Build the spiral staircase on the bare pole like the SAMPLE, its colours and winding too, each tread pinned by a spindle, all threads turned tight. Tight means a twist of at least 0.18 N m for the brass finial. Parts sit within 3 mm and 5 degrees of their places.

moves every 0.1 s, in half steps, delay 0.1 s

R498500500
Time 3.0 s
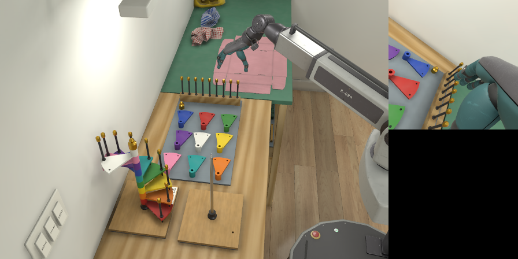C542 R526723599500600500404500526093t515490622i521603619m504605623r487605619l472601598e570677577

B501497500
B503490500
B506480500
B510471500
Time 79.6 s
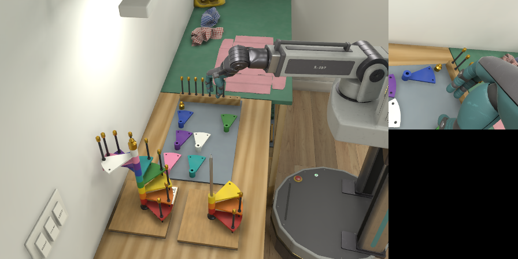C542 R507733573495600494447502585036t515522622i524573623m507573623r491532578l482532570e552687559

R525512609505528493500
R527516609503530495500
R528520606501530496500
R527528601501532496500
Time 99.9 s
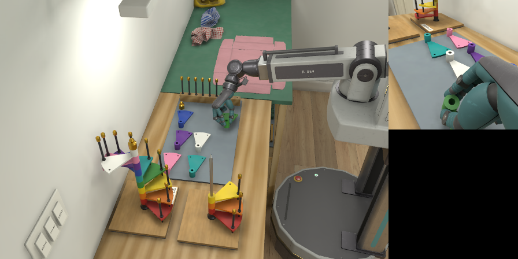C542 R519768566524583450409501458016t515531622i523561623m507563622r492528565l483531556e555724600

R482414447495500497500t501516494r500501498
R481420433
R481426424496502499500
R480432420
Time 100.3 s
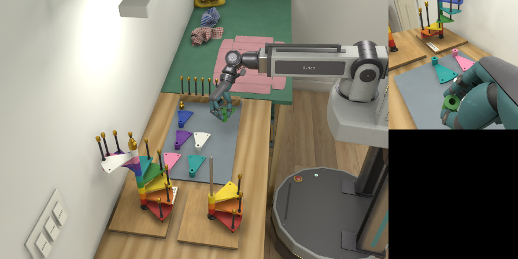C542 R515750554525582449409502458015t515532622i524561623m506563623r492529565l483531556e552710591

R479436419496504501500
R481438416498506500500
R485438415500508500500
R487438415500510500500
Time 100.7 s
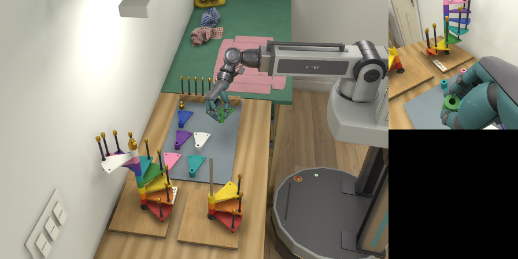C542 R511736535523582448408502461015t515532622i524561623m506563623r492529564l483531556e549699577

R489440414500510502500
R489440414500510502500
R489438414502510502500
R489436414502510502500
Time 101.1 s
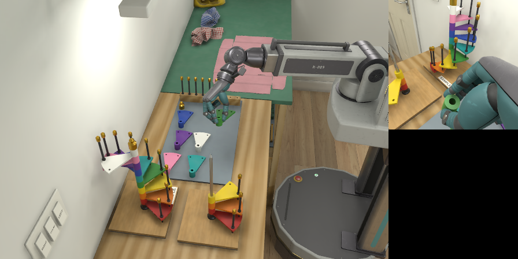C542 R509722516519583448405501468015t515532622i524561623m506563623r492529564l483531556e549688560

R491438414502510502500
R491438414505512503500
R491438414505512503500
R490440412504512501500
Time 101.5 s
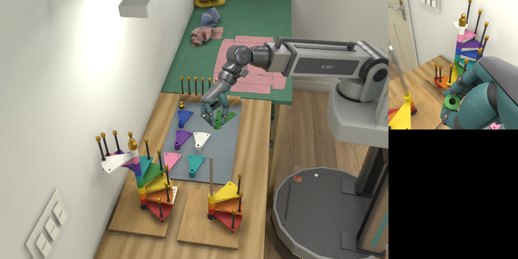C542 R507710499514585450403501475015t515532622i524561623m506563623r492529564l483531556e549676542

R488444410504510501500
R487448409507510503500
R487454407507510503500
R486462403507510503500
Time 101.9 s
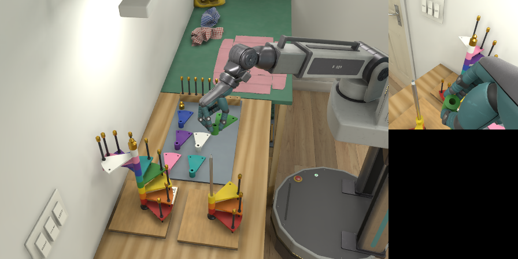C542 R504698479509588453401501483015t515532622i524561623m506563623r492529564l483531556e548664522

R485474407506510501500
R487488427504508501500t501515495m500491496r500500498
R491498451502506502500
R493500477
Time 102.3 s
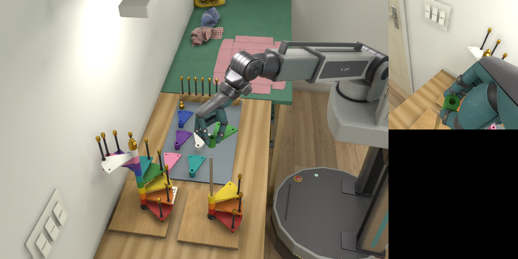C542 R501693458505590457400501491015t515532622i524561623m506563623r492529564l483531556e546657501

R497500495500502500500
hold
hold
hold
hold
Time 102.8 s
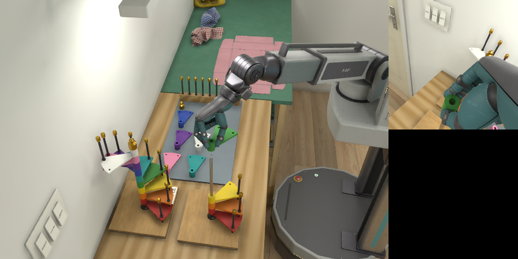C542 R501693456504591458400501492015t515531622i524561623m506563622r492529564l483531556e546657497

R497500505
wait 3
R497506503502498498500t502516494i499495498m500492497
R496518501505494495500
R496528499505494493500
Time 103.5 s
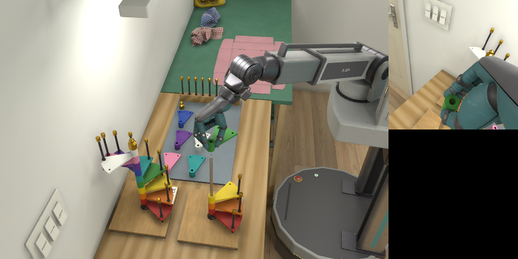C542 R501693456505591458400501492015t515532622i524561623m506563622r492529564l483531556e545657497

R496534501
R498536502
R498536502
R498542502
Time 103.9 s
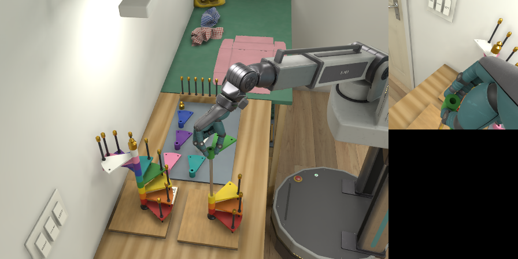C542 R500701456509591460401505489015t515532621i524561622m506564623r492529564l483531556e543662497

R498552502
R498568502
R497582503
R497592503
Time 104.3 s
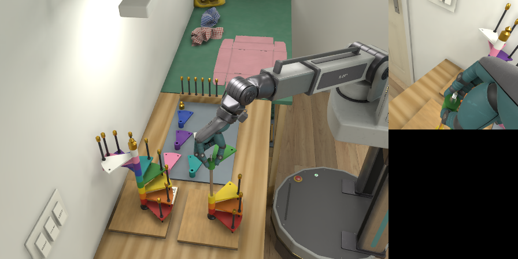C542 R501715456509591460401505489015t515532621i524561622m506563623r492529564l483531556e543672497

R498592502
R498592502
R497590503
R498578502
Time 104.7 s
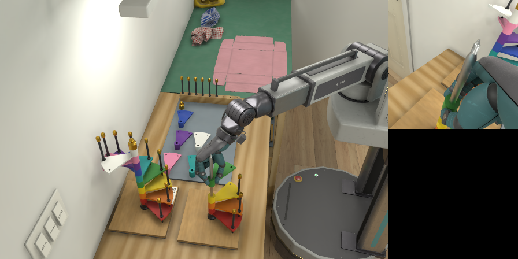C542 R501735456509591460401505489015t515532622i524561622m506563622r492529564l483531556e544689497

R498558502
R498536502
hold
hold
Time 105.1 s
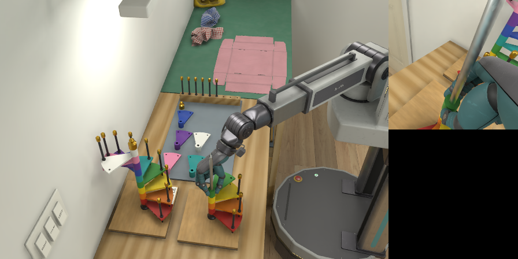C542 R501746456508591460401504489015t515532622i524561622m506563622r492529564l483531556e544701497

hold
Rt501512496i499496499m500494498r500500499
Rt500504499i500499500m500498499
Rt500499500i500501500m500501500r499500500l500500499
R497498503r499500500l500500499
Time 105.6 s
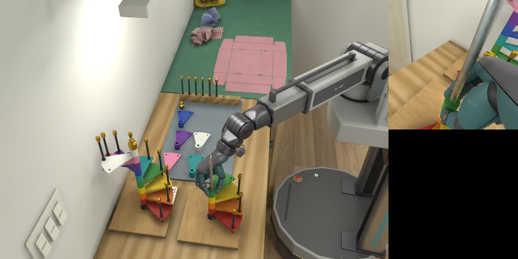C542 R501746456508591460401504489017t515531622i524561622m506564623r492529564l483531556e544701497

Ri500501500m500501500r500500499l500500501
R498498502t500500499i500501500m500501500r501500500l500500501
Rt500498500i500503500m500503500
Rt500493500i500508501m500507500r500500503l500500502
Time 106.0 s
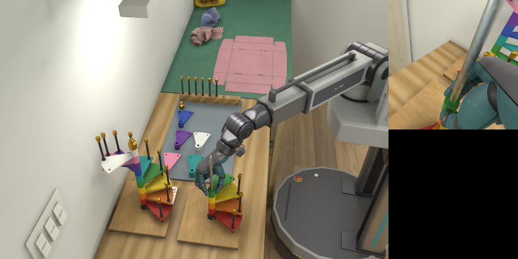C542 R500746456508591460401505489020t515529622i524563622m506565623r492529564l482531556e544701497

Rt500492500i500509501m500507500l500500508
Rt500495500r499501509l500501507
Rl500501505
R499498506i500502500l501500505
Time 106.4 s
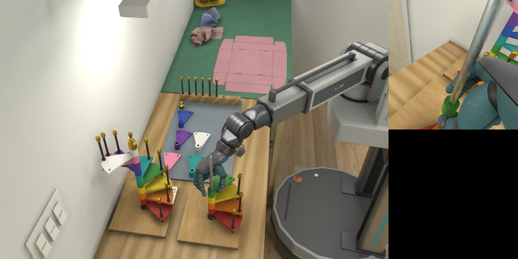C542 R500746456508591460401505489035t515522622i524572623m506572623r492529571l482531563e544701497

R497486521r500502505l500501506
R495472540502502500500r500501503l500501502
R495462567504512501500r500501503l500501502
R496458589506520501500l500501503
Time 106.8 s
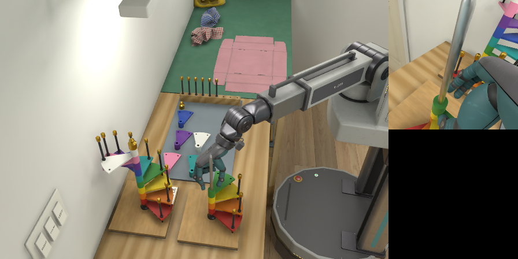C542 R500743460508592461401505490036t515522622i524573623m506573623r492531577l482532568e544698501

R496462601508524500500
R498474607510526500500
R499482611510526500500
R499488613510526500500
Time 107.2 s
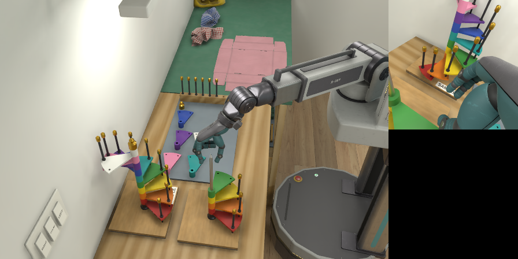C542 R499735483501594466401504509036t515522622i524573623m506573623r492531578l482532570e548691513

R501492613510526498500
R501496613510526498500
R501500613510528498500
R501500613510528498500
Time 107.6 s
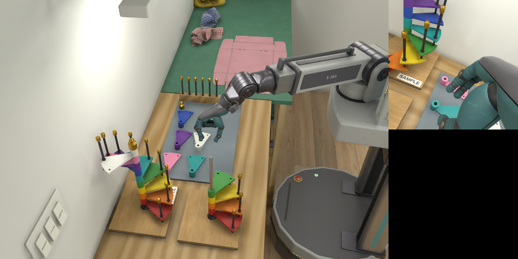C542 R500733505496596472404504526036t515522622i524573623m506573623r492531578l482532570e552689526

R501500613511528495500
R501500613511528495500
R501500613509528496500
R501502613509528496500
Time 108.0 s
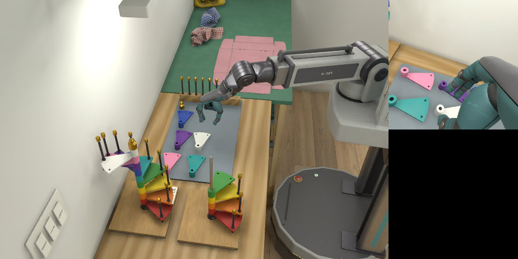C542 R500733529493598479411504546036t515522622i524573623m506573623r492531578l482532570e553688539

R503502612509528494500
R505502614509530494500
R505502614509530494500
R507502613507530494500
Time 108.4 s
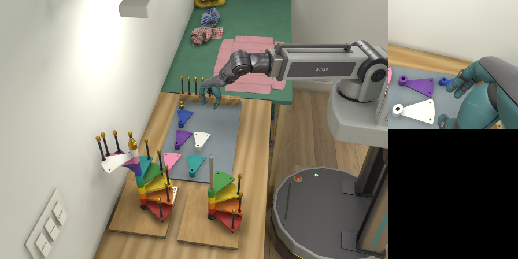C542 R501734556493599487425504566036t515522622i524573623m506573623r492531578l482532570e553687551

R509504613507528494500
R512506614507528494500
R512508614507528494500
R514510614505530495500
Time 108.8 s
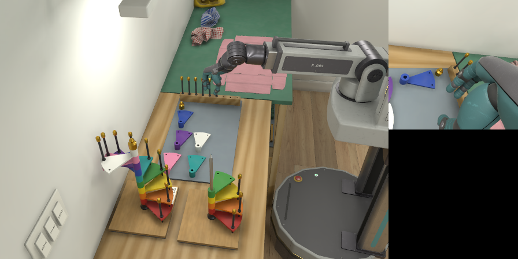C542 R504734580495600492440503580036t515522622i524573623m506573623r492531578l482532570e551688564

R515514611505530495500
R517516611505528495500
R518522607505530493500
R516528599505530493500
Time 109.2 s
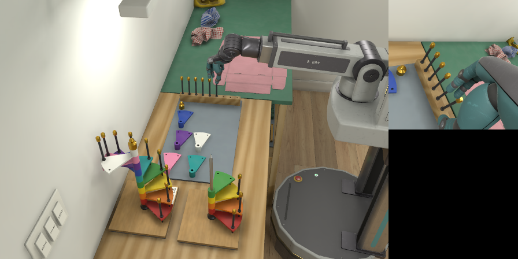C542 R508737604498600495458503591036t515522622i524573623m506573623r492531578l482532570e549689579

R512528571505526495500
R507524539503520497500
R502514516502510498500
hold
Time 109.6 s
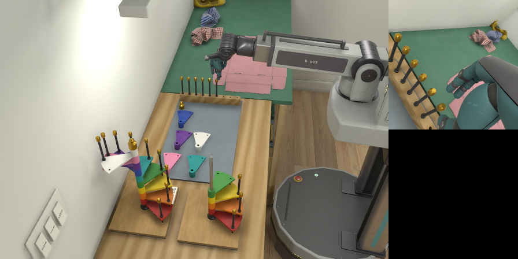C542 R510742616500600497474502596036t515522622i524573623m506573623r492531578l482532570e546694588

R498502502
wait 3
R498500500
hold
R500500500
